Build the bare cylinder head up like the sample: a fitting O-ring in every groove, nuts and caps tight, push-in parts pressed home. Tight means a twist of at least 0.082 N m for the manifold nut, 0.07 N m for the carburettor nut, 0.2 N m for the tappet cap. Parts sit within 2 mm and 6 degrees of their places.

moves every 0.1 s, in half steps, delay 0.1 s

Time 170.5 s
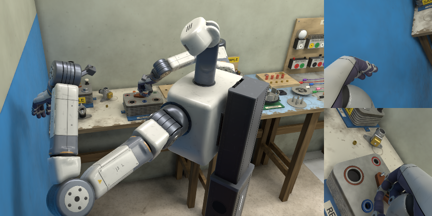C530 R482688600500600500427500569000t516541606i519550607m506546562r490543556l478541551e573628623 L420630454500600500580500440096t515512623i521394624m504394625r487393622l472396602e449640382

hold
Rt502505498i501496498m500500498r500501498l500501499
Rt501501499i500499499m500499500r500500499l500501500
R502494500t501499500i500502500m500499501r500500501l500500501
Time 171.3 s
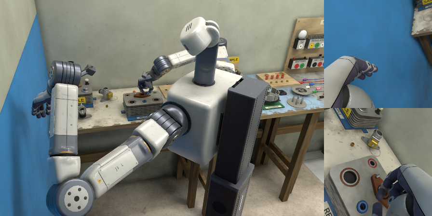C530 R483684601500600500427500568004t517533607i518560608m506544565r490541559l478540553e576627623 L420631455500600500580500440096t515512623i521394624m504394625r487393622l472396602e449640382

R566516566500490500500r500500502l500500502
R573528573500488500500
R574530576500488500500r500500502l500500502
R574532576500488500500i500499500r500500502
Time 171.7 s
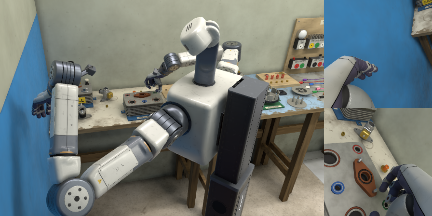C530 R495686614500600500422500563021t517522606i517573608m506543574r490540563l478540557e595630619 L420630455500600500580500440096t515512623i521394624m504394625r487393622l472396602e449640382

R574534576500488500500r500500502
R567536568500490500500l501500501
R555536556500492500500
R538536539500492500500
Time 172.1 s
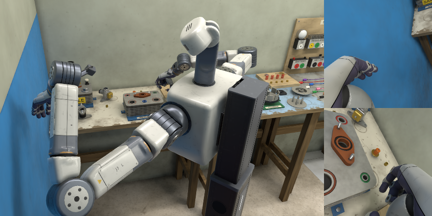C530 R510693629500600500417500556021t517521606i517572608m506543574r490540565l478539559e613633611 L420630454500600501580500440096t515512623i521394624m504394625r487393622l472396602e449640382

R522534524
R510524512
R503512505502498500500
hold
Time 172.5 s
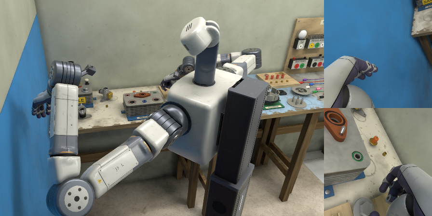C530 R516700634500600500415500553021t517521606i517572608m506543574r490540566l479539559e616633609 L420630455500600500580500440096t515512623i521394624m504394625r487393622l472396602e449640382

hold
R500500498
R500504498500502498500
R502516498500506500500
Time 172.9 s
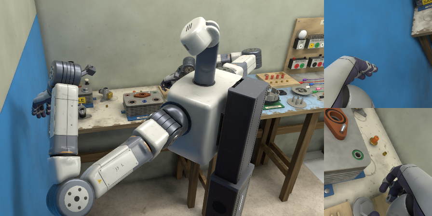C530 R516700634500600501415499553021t517521606i517572608m506543574r490540566l479539559e617633608 L420630455500600500580500440096t515512623i521394624m504394625r487393622l472396602e449640382

R504532499498508500500
R506540499500508500500
R504540501500508500500
R502532498
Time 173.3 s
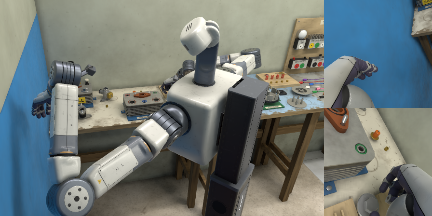C530 R516705634500600500417500556021t517521606i517572608m506543574r490540566l479539559e616634609 L420630454500600500580500440096t515512623i521394624m504394625r487393622l472396602e449640382

R500522500
hold
hold
hold
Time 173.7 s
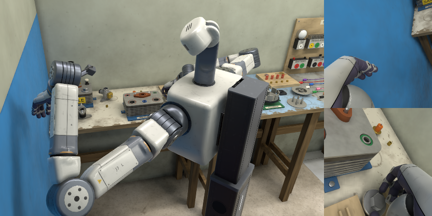C530 R517710634500600500419500558021t517521606i517572608m506543574r490540566l479539559e614634610 L420631455500600500580500440096t515512623i521394624m504394625r487393622l472396602e449640382

Rt500505500i500495500
hold
Ri500495500
Rt500502500i500495500
Rt500502500i500495500
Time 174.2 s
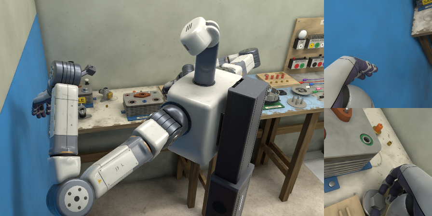C530 R517710634500600500419500558014t517526606i517567608m506543574r490540566l479539559e614634610 L420631455500600500580500440096t515512623i521394624m504394625r487393622l472396602e449640382

Rt500502500i500495500
Rt500499500i500499500
Rt500501499i500498498
Rt501504498i501495497m500500497r500500497l500500497
